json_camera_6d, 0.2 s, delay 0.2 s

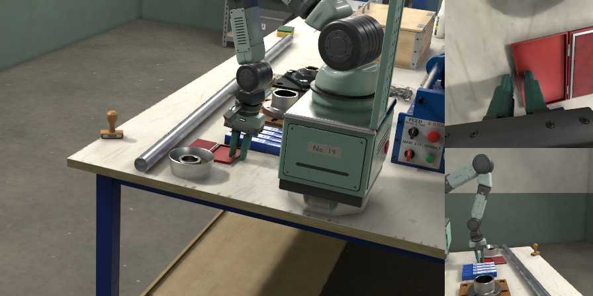R 42 14 1977, -18 89 42, -91 -31 28, 20. Camera 1543, 7 -92 -38
{"arm": {"position": [0.042, 0.014, 1.977], "rotation": [-0.378, 0.331, -0.865, -0.909, -0.312, 0.278], "gripper": 0.020}}

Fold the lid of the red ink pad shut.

{"arm": {"position": [0.042, 0.014, 1.977], "rotation": [-0.377, 0.331, -0.865, -0.909, -0.311, 0.277], "gripper": 0.000}}
